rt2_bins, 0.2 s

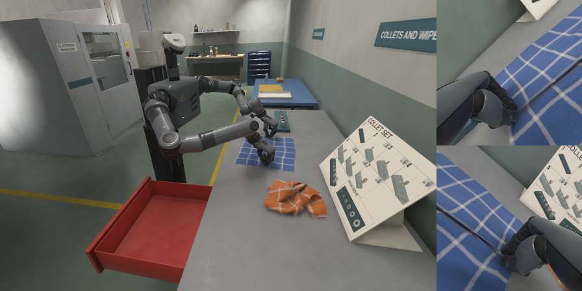R 604 -94 867, 0 1 -100, 98 19 0, 0, tips 17 35 124, 24 49 125, 6 48 124, -13 40 59. L 562 202 867, 1 0 -100, -100 -8 -1, 0, tips 17 -36 124, 24 -49 124, 6 -46 123, -13 -41 59. Base. Camera 764 -947 1430, -39 79 -48, 91 42 -5

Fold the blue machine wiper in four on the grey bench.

0 127 128 131 128 128 128 255 128 128 128 128 128 128 128 128 128 128 128 127 127 128 131 128 128 128 255 128 128 128 128 128 128 128 128 128 128 128 127 128 128 128
